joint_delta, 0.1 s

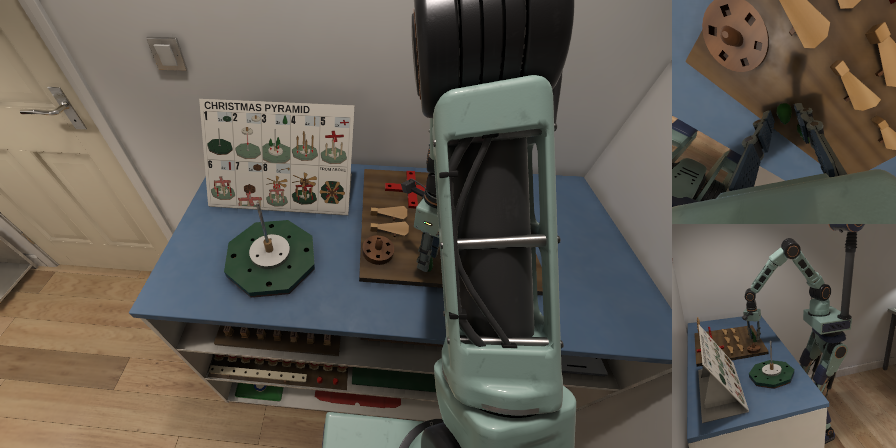R joints -19 35 -26 112 16 39 -75, 469 -38 61, -4 -8 -100, 86 -51 0, 39. Torso joints 405. Base. Head 5 48. Camera -1 142 680, 67 6 -74, 9 -100 0

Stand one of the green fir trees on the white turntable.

R508513509502507483495500 B500500500 E500500
